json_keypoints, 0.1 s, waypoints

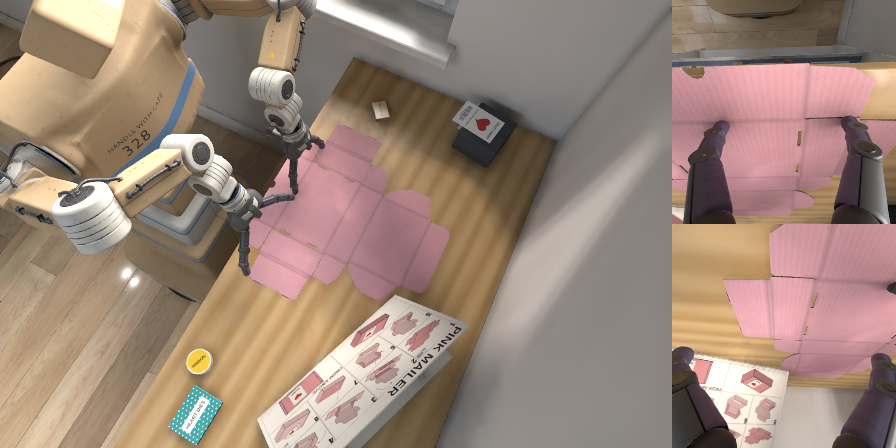R 466 -99 102, 47 0 -88, 1 100 0, 126, tips 0 -101 127, 0 102 129. L 431 133 16, 21 0 -98, 0 100 -1, 126, tips 0 75 146, 0 -74 147. Base. Camera 755 -367 1152, -15 32 -93, 89 45 1
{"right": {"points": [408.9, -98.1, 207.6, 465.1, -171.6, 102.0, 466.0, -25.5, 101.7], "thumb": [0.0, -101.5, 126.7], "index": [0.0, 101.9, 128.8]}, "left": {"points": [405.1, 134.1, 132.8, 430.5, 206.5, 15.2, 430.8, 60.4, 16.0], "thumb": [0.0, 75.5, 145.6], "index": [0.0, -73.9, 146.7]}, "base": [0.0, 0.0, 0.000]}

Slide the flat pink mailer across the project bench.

{"right": {"points": [409.0, -98.3, 207.5, 465.2, -171.7, 101.9, 466.1, -26.0, 101.6], "index": [0.0, 102.0, 128.3]}, "left": {"points": [404.0, 133.3, 128.6, 429.1, 202.3, 11.2, 428.3, 64.0, 11.2], "thumb": [0.0, 67.2, 148.4], "index": [0.0, -68.5, 148.3]}, "base": [0.2, -0.1, 0.001]}
